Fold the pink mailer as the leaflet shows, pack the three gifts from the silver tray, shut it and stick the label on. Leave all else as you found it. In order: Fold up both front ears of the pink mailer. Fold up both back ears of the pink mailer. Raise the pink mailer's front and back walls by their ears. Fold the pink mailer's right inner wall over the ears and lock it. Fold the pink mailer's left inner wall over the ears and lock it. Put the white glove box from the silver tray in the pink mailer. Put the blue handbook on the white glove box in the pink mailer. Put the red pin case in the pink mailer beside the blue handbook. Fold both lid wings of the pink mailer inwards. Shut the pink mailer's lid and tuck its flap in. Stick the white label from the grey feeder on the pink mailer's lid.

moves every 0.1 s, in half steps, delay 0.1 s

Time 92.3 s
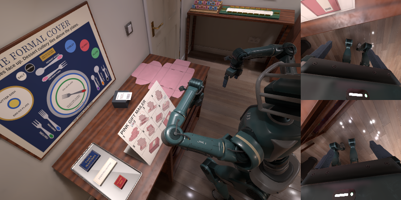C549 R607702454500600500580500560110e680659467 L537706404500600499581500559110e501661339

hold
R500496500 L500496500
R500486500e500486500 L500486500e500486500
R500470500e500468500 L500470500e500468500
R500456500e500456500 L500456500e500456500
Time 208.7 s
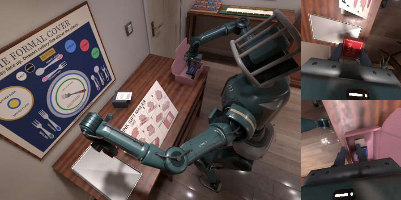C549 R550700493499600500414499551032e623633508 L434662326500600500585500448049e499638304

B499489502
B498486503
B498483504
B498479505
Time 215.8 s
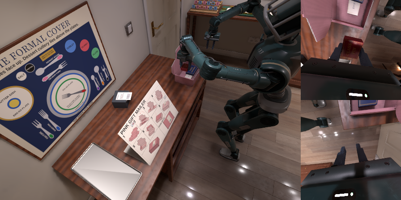C549 R597700555499600500408499539032e667633579 L538694490501600499586499448049e554635417

L535594587
L534600581
L527604562
L519602542e509548545
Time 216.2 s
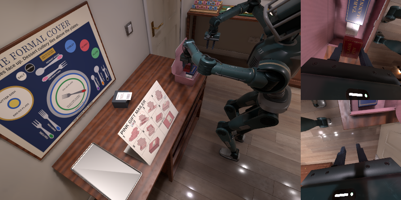C549 R597700555499600500408499539032e667633579 L546714507501600499586499449049e555646434

L511594521
L503576510
L501560502
L500540500
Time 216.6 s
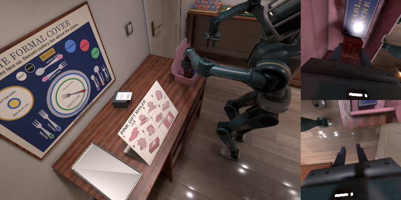C549 R597700555499600500408499539032e667633579 L547731510500600500586499449049e556655439

L500518500
hold
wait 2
L498502501501500502513
hold
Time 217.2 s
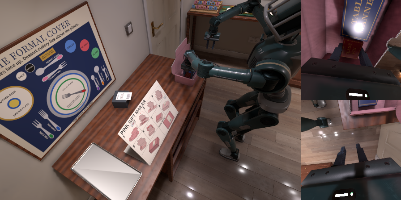C549 R597700555499600500408499539032e667633579 L548733510500600500586500449049e556656439

hold
hold
R498500501498500501500 L502494499
R486496507491502505500 L501464497
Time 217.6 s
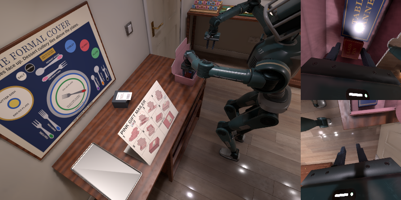C549 R596700555499600499408499539032e667633579 L547733510500600500586500449062e556656439

R473492514482504509500 L496428493500500500470e496454488
R461490520472508512500 L490402480
R454488524467508514500 L485392465
R450488525463508516500 L469400444504500496500
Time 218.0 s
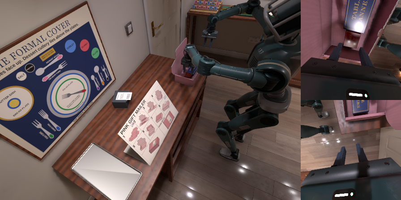C549 R589698559491598482410500543032e668637580 L546715506499600500586501448043e555646433

R450488525464508518500 L458416430511500490500
R450488525466510517500 L445438431526500480500e484490394
R447486524468508516500 L436452440540500473500
R445484524471508513500 L431462448551500468500
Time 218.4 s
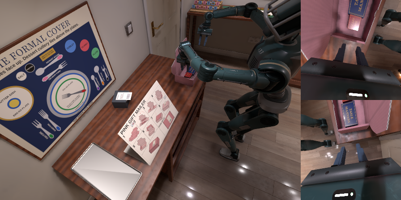C549 R578695564478588459413501549032e665644581 L535700493512598518586499449032e552643411

R443482524476506510500e455516487 L428468456552500465500
R440480524484504508500e443506480 L424466478544500471500
R438476524489502505500 L424464505534500478500
R442478523495502503500 L432466530519500488500
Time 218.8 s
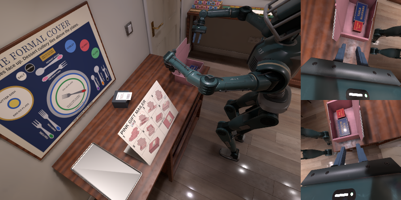C549 R566691569472581448414503551032e653647577 L519692488531583547585498448032e551651405

R450486516498502501497 L444476540508500494500
R463514494 L478506545
R476540474501500502496 L507538541500498500494
R482550469 L517550534
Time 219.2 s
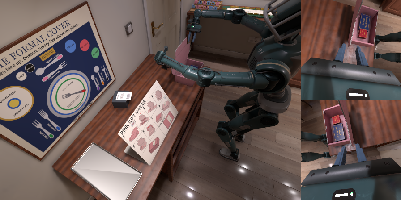C549 R558693569471580447414503551026e644650572 L513693496533580550585497448031e551653419

R485540474500500500474 L515542526499500503469
R490524485 L510524515
R497508495 L504510504500500500500
L500500500
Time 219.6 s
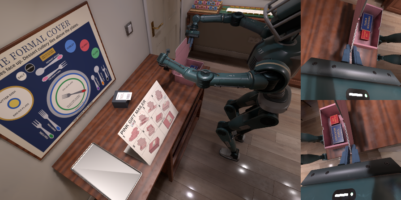C549 R555699565471580447414503551003e643652571 L515699499533580550585498448003e551656419

hold
hold
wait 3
L501498497
hold
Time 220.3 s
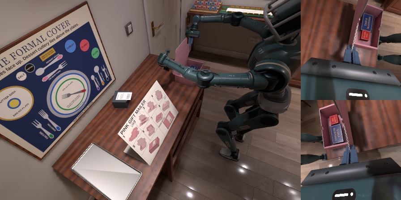C549 R555699565471580447414503551002e643652571 L515699499533580550586497448002e551656419

L499498498
hold
hold
R507500496502520499500e536484522 L506498495500480500500e498488456
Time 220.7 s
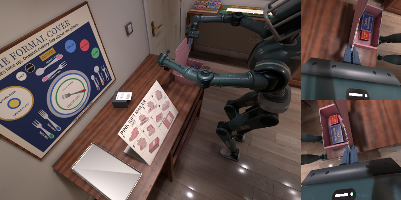C549 R555699565471580447414503551002e643652571 L515699499533580550585497448002e551656420

R513500491502540499500e568470537 L513498491498460501500
R521500485502556499500e586468542 L523498488499444503500
R521500480504564498500e579464532 L527498491498436501500
R520498477504568498500e563450518 L529498494498432501500
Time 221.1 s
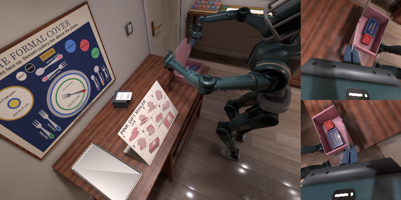C549 R559698562454580462438502579002e658646579 L519699498513580558598498481002e551652401

R517498476502568499500e542438503 L530498498498432501500
R512498476501564497500e517430489 L528498502498436501500
R508498476501560497500 L527498504497440499500
R505498475501558497500 L524498508497440499500
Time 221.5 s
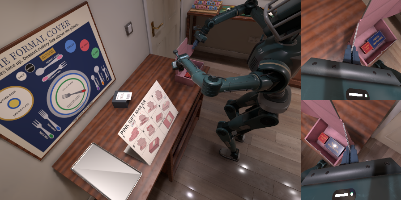C549 R561698557442581487480502598002e664632577 L525698498485581557596499528002e553643395

R503498474501556497500e473448469 L523498511497442499500
R498500474501558497500e466480477 L520498512497442499500
R495500473502562499500e455506482 L522500516498438501500
R491500473502564499500e442506473 L522500520498436501500
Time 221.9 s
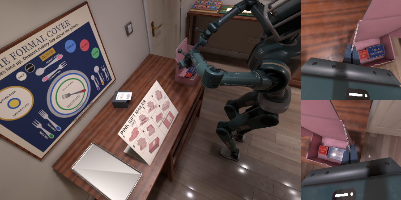C549 R561698551443581513523501597002e657626572 L530698500462581544575499566002e554635403

R488500472502564499500 L519498524500436500500
R492502475504554504500 L518502518502446504500
R504508478511532517500 L522508504510470515500
R520518481516512528500 L527516491516488528500
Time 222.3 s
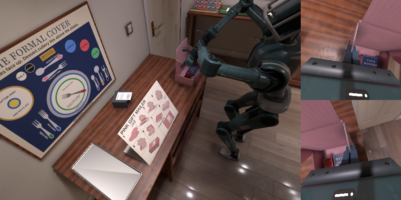C549 R561699547448578536557500582002e646625565 L534699503444578529546500589002e555633416

R529524481522502534500 L530524485520498535500
R530530480524500539500e483544511 L530530485523500540500
R527534482527498540500e474568511 L528534484523500542500
R525536483527498540500e472590512 L527536486523500542500
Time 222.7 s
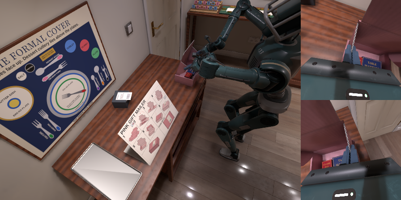C549 R566704543430554547557502582002e643633567 L540705500426554539545497589002e553639418

R521538485525498541500e471608506 L523538488523502542500
R520538486524500539500e478618505 L522538491523502540500e496586531
R514538488523500536500 L519536493519500537500
R510532488519498529500e490588494 L515532495515500530500e503588514
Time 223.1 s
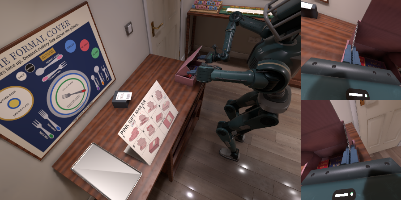C549 R571712541419524554557505582002e638655567 L544712497415524546546495588002e552655425

R507520492513498516500e501560497 L508520498509502518500e503562501
R504510494505498506500e505534502 L504508500502502508513e503532496
L501502502e501510497
R499502498502498499500 L499502503498500501500
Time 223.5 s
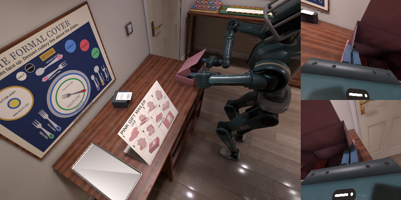C549 R572714539418514555556505583002e638664567 L546714497413514548548494588013e552664424

hold
L504500496495502498500
L523496484487504493500e494496476
R499502503 L537488472478508487525e493490459
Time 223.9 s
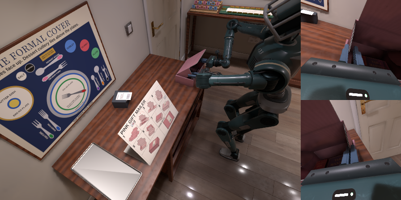C549 R571714539417514554555505583002e638663567 L547714496414518548548497587015e552664422

L545478468465512480500e490460454
Re499502498 L543464469453516479500e494430461
L535454476444520479500e500406464
L528446484441522481538
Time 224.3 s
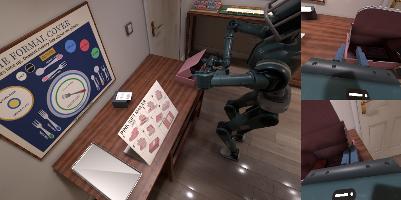C549 R571714539417514554555505583002e638663567 L556707489424545548559516579040e551651414

L524440495438528484500
L525438505439534486500
L525440514440538488500
L521442523444542490500
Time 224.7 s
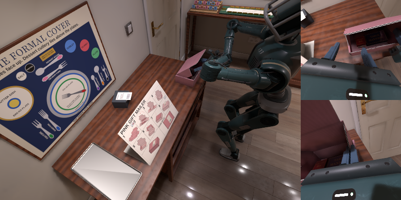C549 R571714539417514554555505583002e638664567 L561695490440570538577538551072e555631410

L511448535446548491500
L501454547451552491500
L493462557455554491500
L488468564457556490500
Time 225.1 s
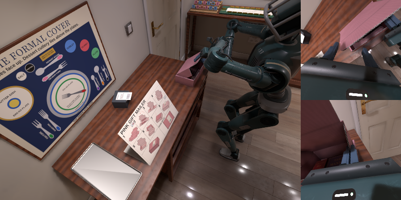C549 R571714539417514554555505583002e638664567 L562684499457585529590544505072e559622415

L486470565459558489500
L485470564461558490500
L487474554467550492500
L491480540475536495500
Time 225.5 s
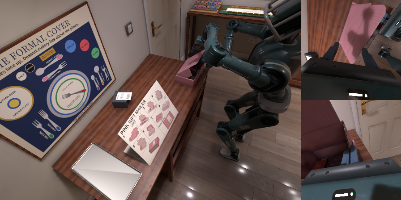C549 R571714539417514554555505583002e638664567 L559678512473595518585532459072e561623428

L496490522
hold
L497500499501500502500
hold
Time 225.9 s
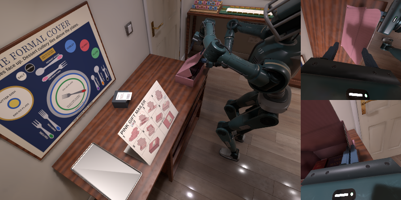C549 R571714539417514554555505583002e638664567 L559677515475596515582529451072e562623432

L497512499e501498497
L494540496e494512496
L494564492500502500500e489522496
L504572489
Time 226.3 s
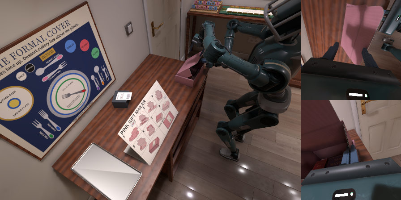C549 R571714539417514554555505583002e638664567 L558684514475596515582529450072e561625432

L511568490
L506568495
L496562502
L489550505
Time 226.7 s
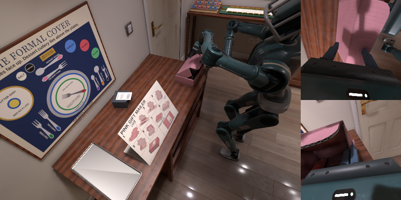C549 R572715540417513554555505583002e638664567 L560696513476596515582529450072e559631432

L486540507499500503496
L482536509
L480528510504500507489
L482522509509500513500e501498502
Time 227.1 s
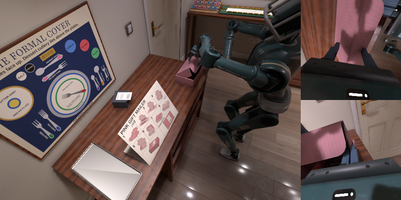C549 R571714540417514555556505583002e638664567 L557703515474595516581530450059e558634434

L487516509510500515484e502496504
L487514509505498509500
L488512508501498502500
hold
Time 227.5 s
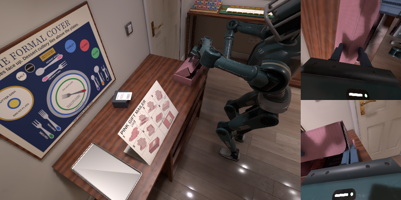C549 R571715540418514556557503582002e638664567 L555704516468593519579537451045e558633434

hold
hold
hold
hold
